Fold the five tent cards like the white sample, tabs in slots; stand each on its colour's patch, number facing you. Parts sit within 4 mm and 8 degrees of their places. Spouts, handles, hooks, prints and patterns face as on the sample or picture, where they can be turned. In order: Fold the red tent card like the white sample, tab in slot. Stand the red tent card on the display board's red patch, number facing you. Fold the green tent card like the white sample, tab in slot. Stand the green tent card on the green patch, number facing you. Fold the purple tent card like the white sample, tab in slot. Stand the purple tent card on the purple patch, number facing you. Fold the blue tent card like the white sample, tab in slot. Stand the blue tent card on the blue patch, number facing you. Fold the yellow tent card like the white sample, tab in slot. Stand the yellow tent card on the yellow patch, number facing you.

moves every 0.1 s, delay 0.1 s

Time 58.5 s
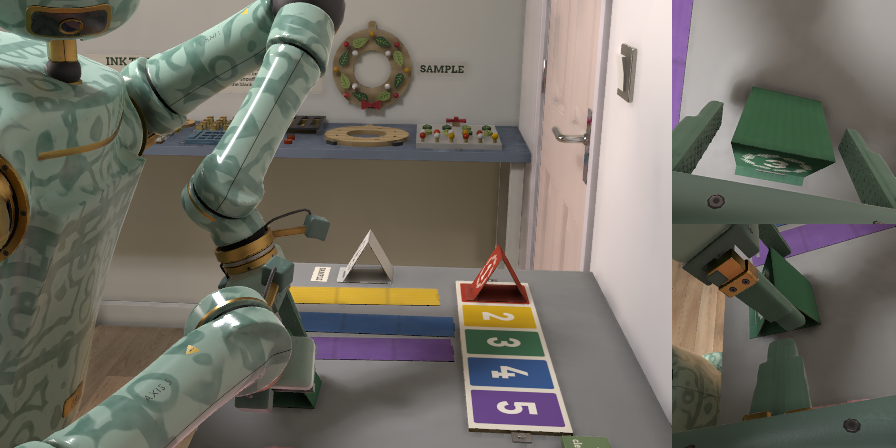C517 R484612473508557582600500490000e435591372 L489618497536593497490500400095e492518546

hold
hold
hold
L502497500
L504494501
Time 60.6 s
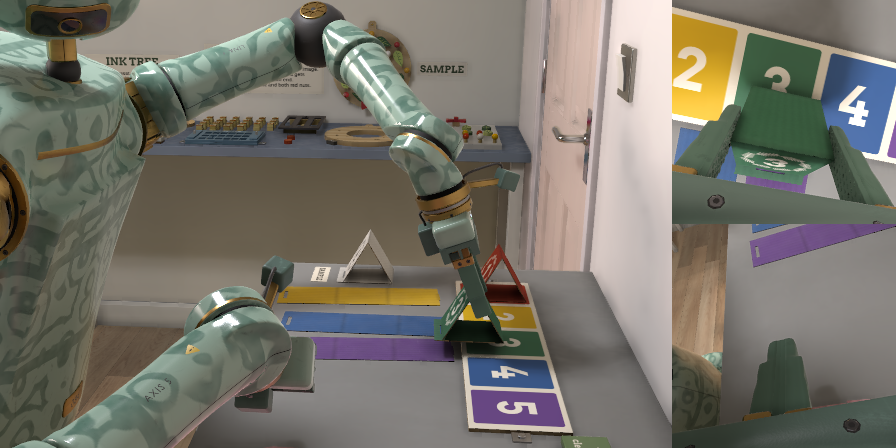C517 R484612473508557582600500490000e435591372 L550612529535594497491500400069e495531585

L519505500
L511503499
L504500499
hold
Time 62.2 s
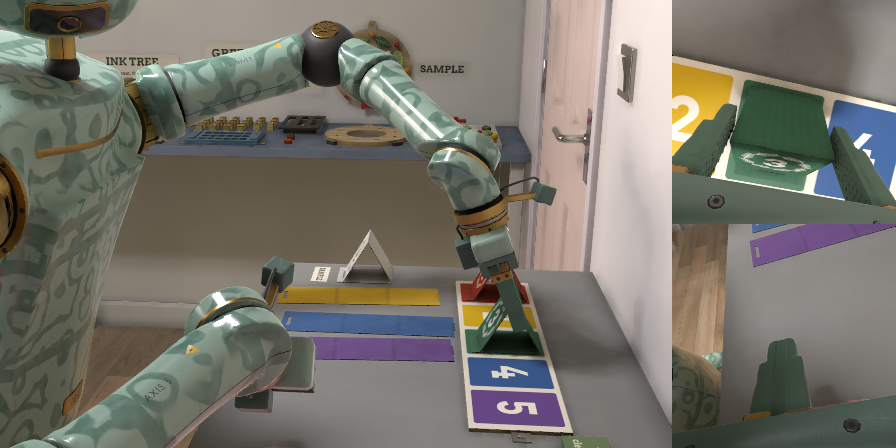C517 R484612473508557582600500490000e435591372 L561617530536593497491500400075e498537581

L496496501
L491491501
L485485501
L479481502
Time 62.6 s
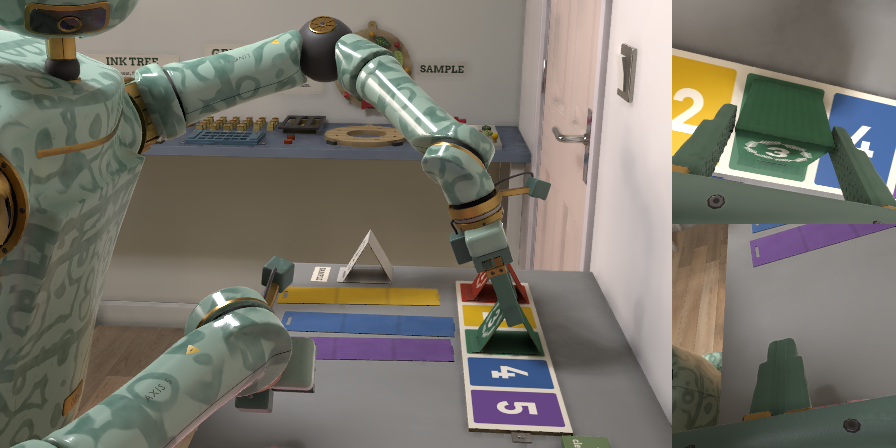C517 R484612473508557582600500490000e435591372 L558614530536593497491500400075e497535583

L474480502500500502500
L471484501501500504500
L472496499501499508500
L474508497501498511460
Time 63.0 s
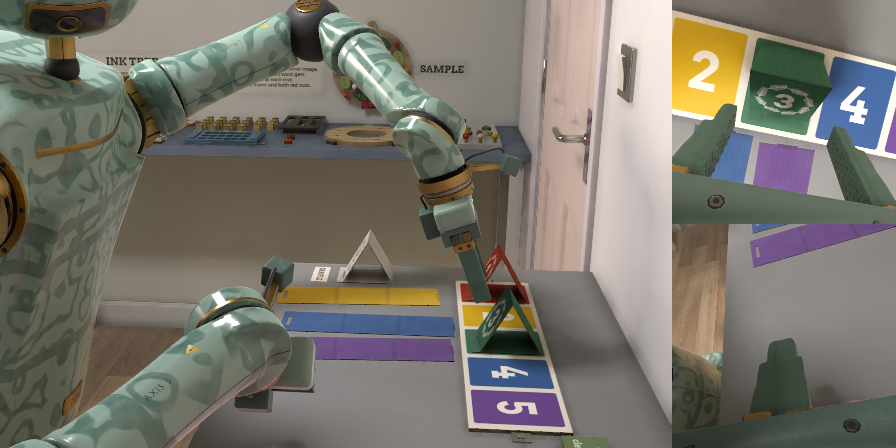C517 R484612473508557582600500490000e435591372 L547607531532595497491500400075e493528588

L478520495501498514460
L480528494501498516464
L483528494501498515500
L486523495500498512500
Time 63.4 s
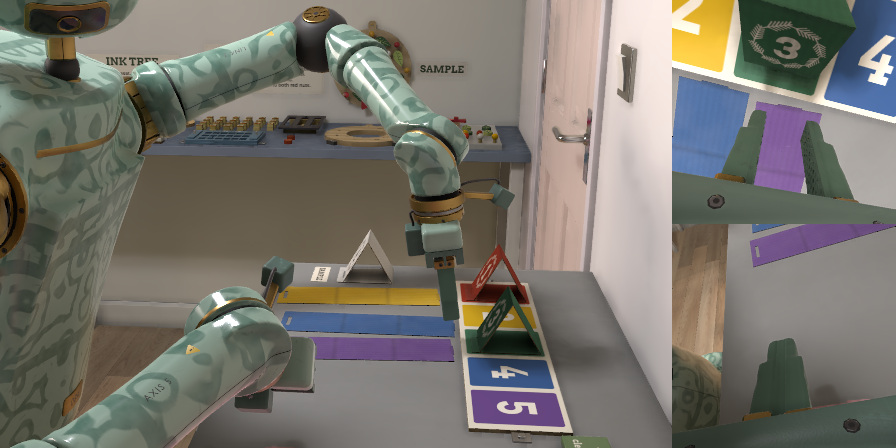C517 R484612473508557582600500490000e435591372 L537617529511599499495500400031e495532585

L490516497500499508500
L494509498500500505500
L496504499500500503500
hold
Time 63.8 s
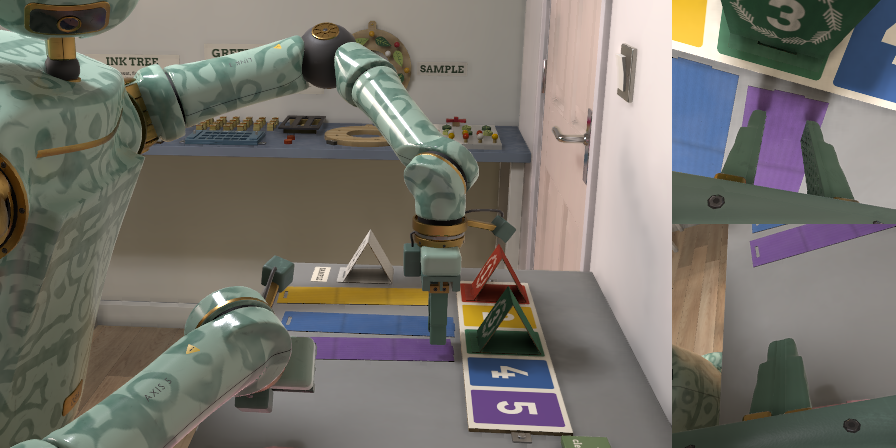C517 R484612473508557582600500490000e435591372 L534623527500600500496500400031e498537582

L500499500
hold
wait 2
L499504501
L499509501501499499500
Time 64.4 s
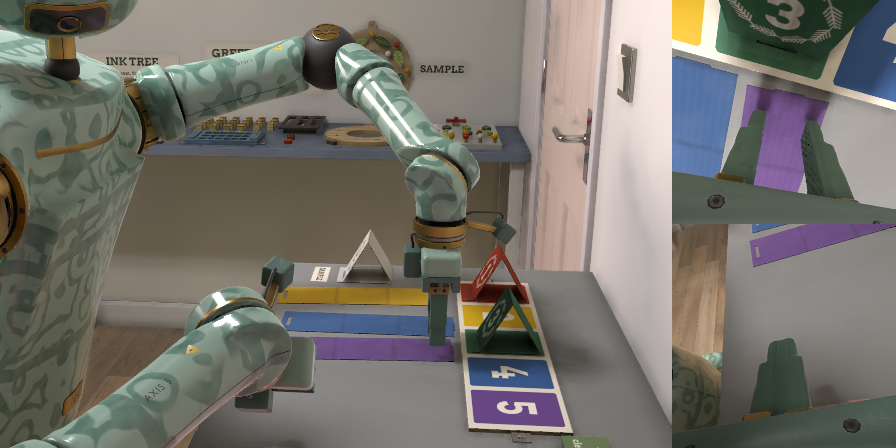C517 R484612473508557582600500490000e435591372 L534623527500600500496500400031e498538581

L499509500e502502496
L499507500500500500500e502501496
L500504500
L500503499
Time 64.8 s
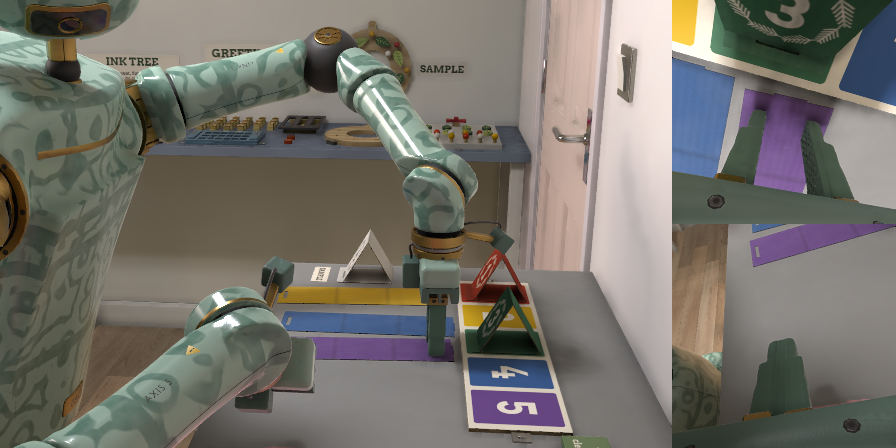C517 R484612473508557582600500490000e435591372 L533627527500600501497501400031e499539580

L499503495
L499503491
L499503490
L499502491
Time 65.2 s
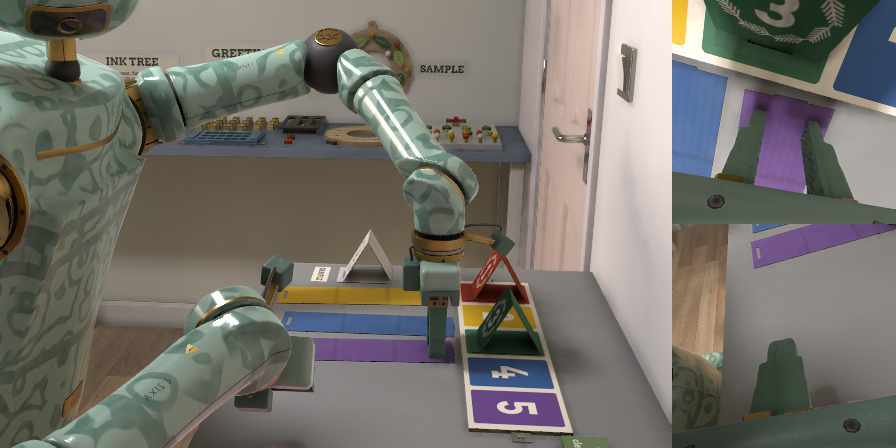C517 R484612473508557582600500490000e435591372 L533627525500600500497500400030e499539579

L499500494
L499496498
L499493500
L499491501500500500540
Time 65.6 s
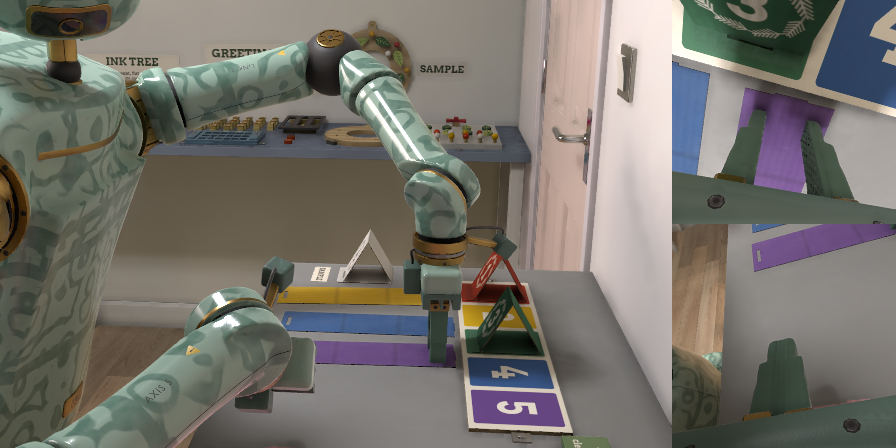C517 R484612473508557582600500490000e435591372 L533627523500600500496500400031e500539577

L499492501500500500540
L500493501500500500540
L500496501500500500513
hold
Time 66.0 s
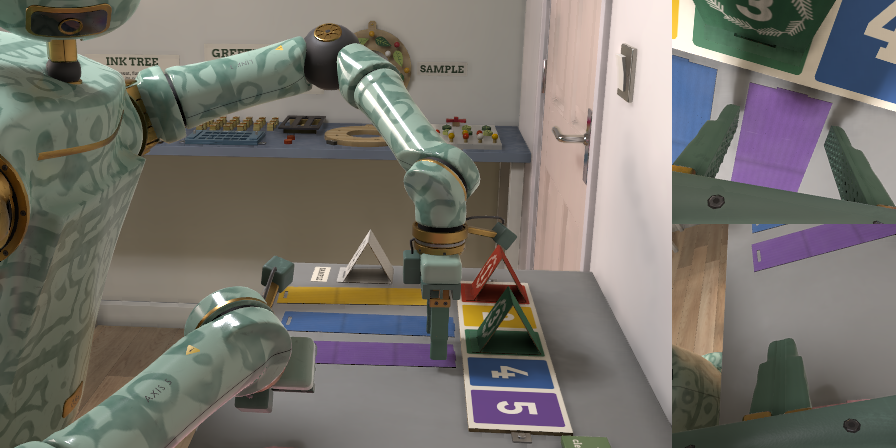C517 R484612473508557582600500490000e435591372 L533624523500600500496500400075e499537578

L499499500
hold
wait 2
L499506499500502499500
L498511499500503499500
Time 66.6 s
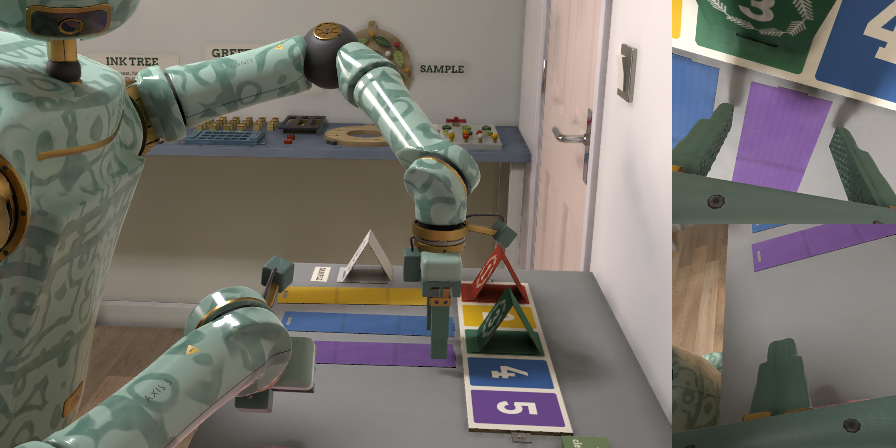C517 R484612473508557582600500490000e435591372 L533623523500600500496500400080e499537578

L499510499
L500506500
L499505500
L499505500
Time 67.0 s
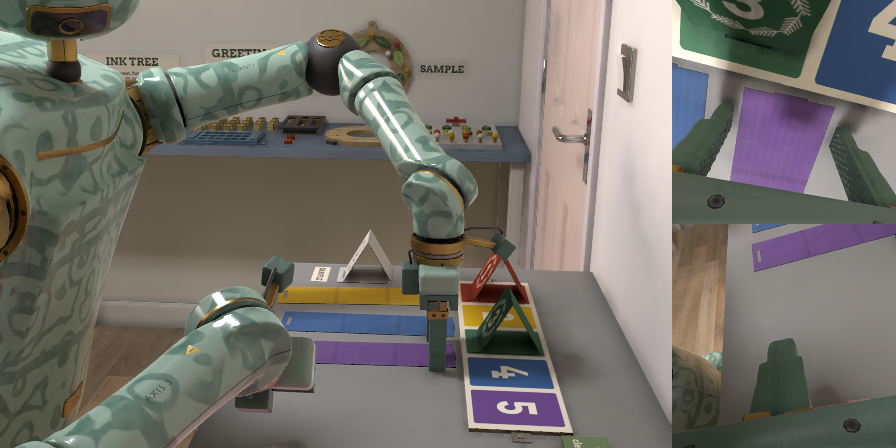C517 R484612473508557582600500490000e435591372 L533628523501600500494500400079e500539577

L499505500
L499505500500500500485
hold
hold
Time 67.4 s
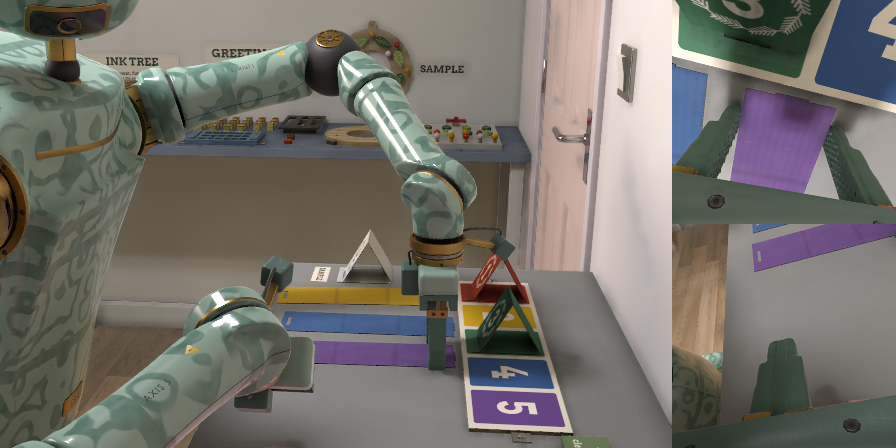C517 R484612473508557582600500490000e435591372 L533628523501600500494500400068e500540577

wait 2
L499501501
L499497501
L500491501
L499487500
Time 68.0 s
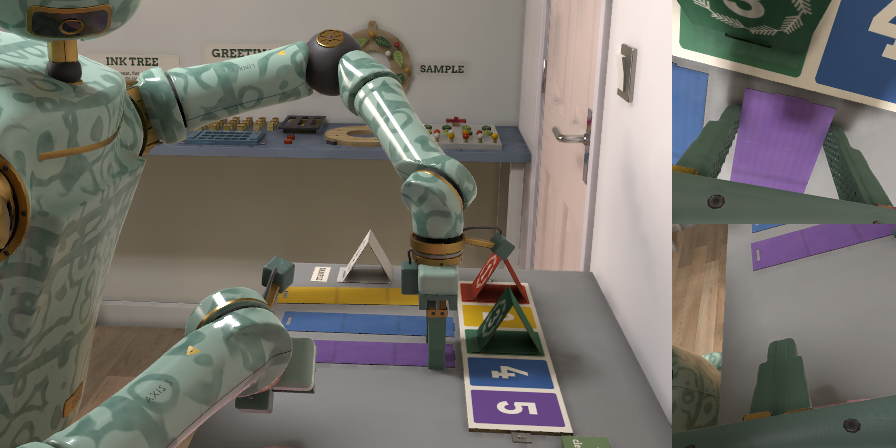C517 R484612473508557582600500490000e435591372 L533627523501600500494500400068e499539578

L499491500
hold
L500499500
hold
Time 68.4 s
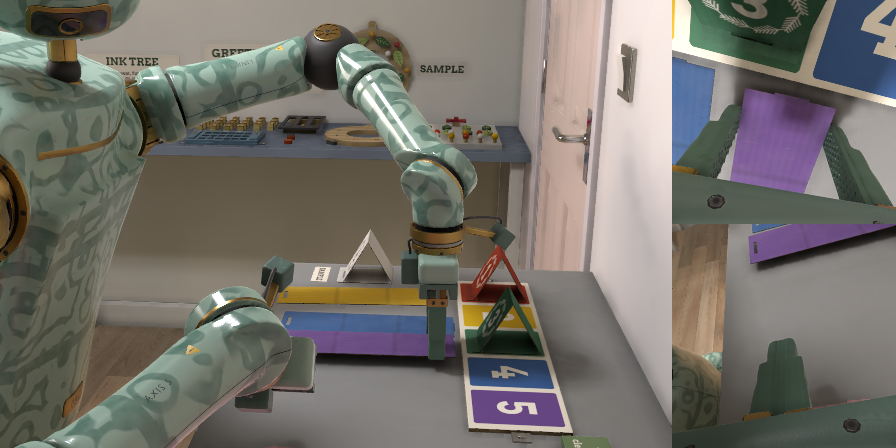C517 R484612473508557582600500490000e435591372 L533624523501600500494500400068e499537578

L499499499
L499499495
L499500488500501501500
L497500477
L497499467500501500500
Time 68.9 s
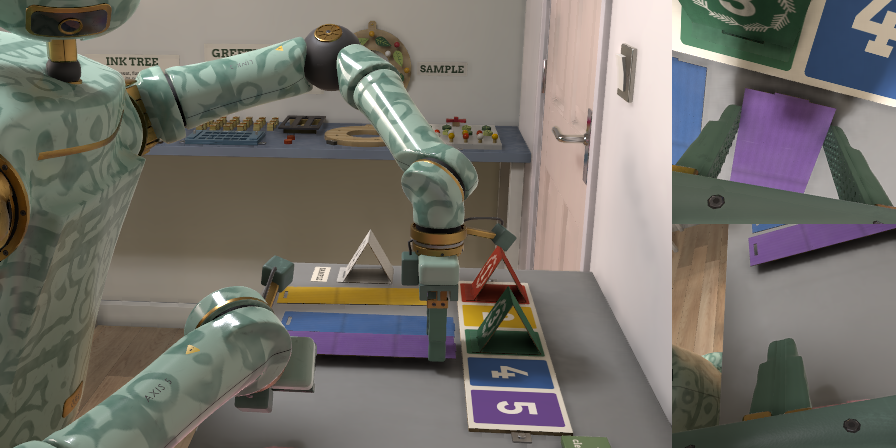C517 R484612473508557582600500490000e435591372 L533624520500600500493500400068e499538576

L498499459
L499500455500501500500
L502501458500501499500
L504503467499501498500
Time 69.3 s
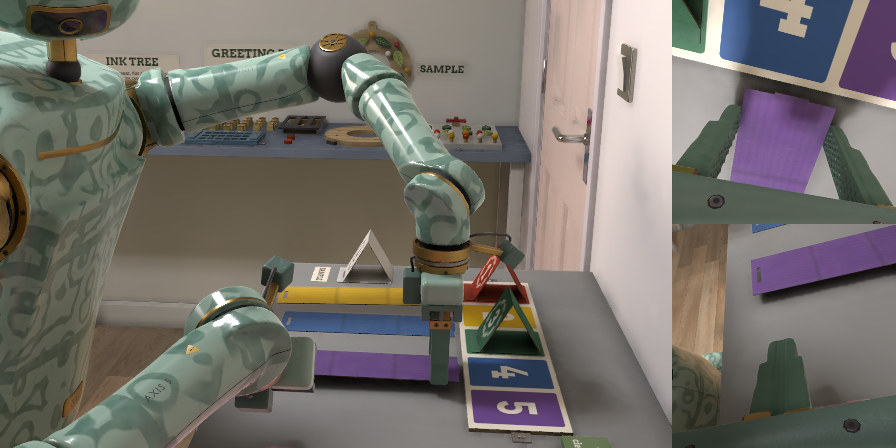C517 R484612473508557582600500490000e435591372 L532624503500600501492501400068e502540561

L504504478499501496500
L503505487499501495490
L502504494499500496500
R500500501 L501503499500500497500
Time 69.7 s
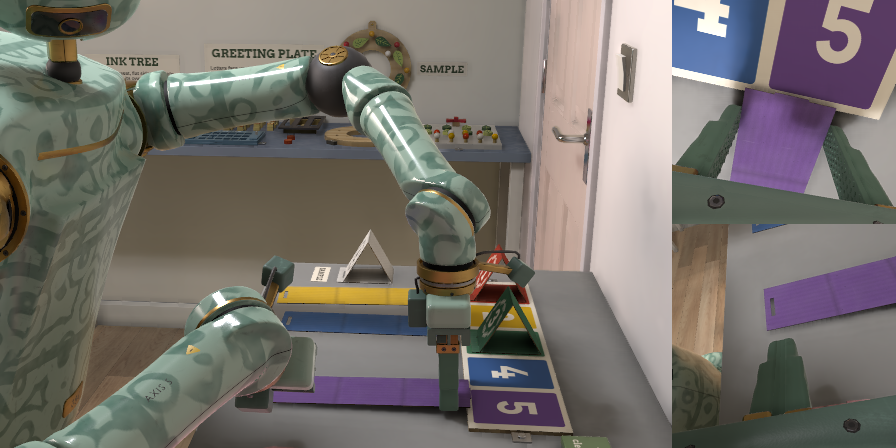C517 R484612473508557582600500490000e435591372 L534626492505600500491500400068e502543552

R500503506 L500503501
R500507513 L499504501
R502512522
R503516530 L498503501500500499506
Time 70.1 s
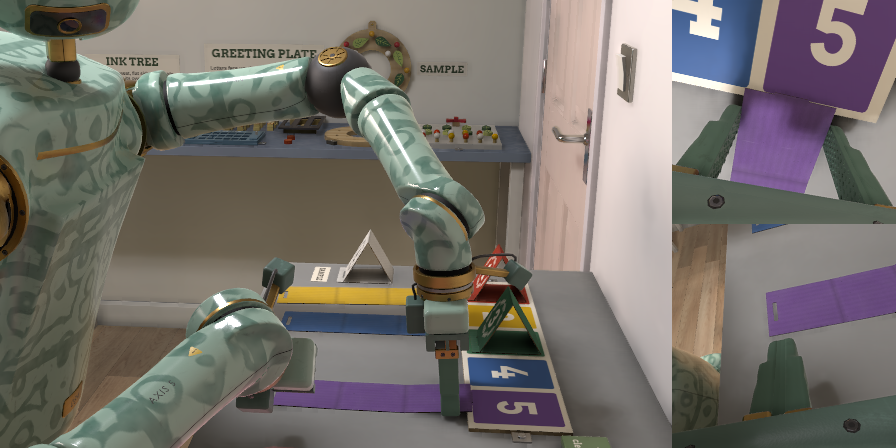C517 R484613476508557582600500491000e437593374 L534627492508600500490500400068e502543551

R502517530 L494500501499500496500
R501515525 L489498502499500492500
R500511517 L487496502499500489500
R500508510 L487495501499500489500e496483502
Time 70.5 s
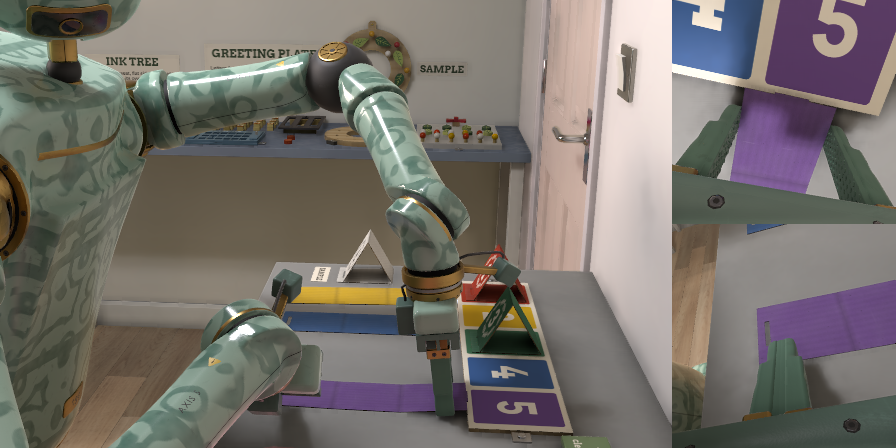C517 R485621488508557582600500491000e443602383 L532627492514599499490500400068e502540553

R500510504 L492495501499500490500e496485499
R499512501 L496495501499500489500
R499507500 L498493501499500484500
L496492501499500480500
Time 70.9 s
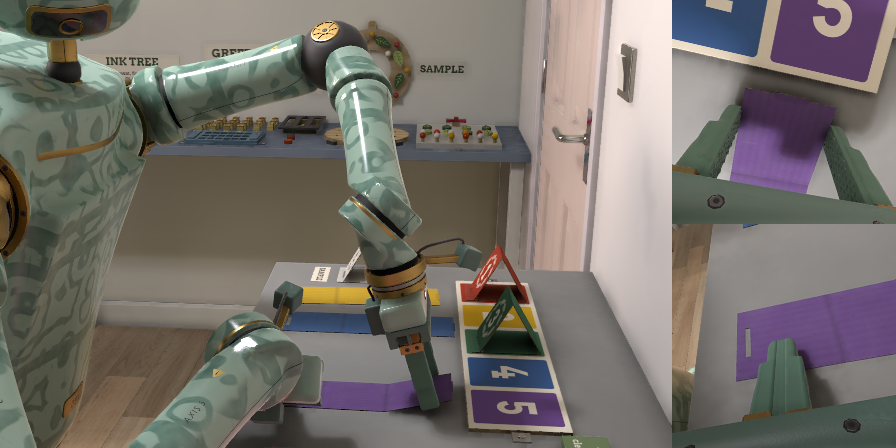C517 R485625491508557582600500491000e443605385 L529624493530595497491500400068e500534554

L495491500499500478500
L494491500499500477500
L493492500498501478500
L492492500498501478500
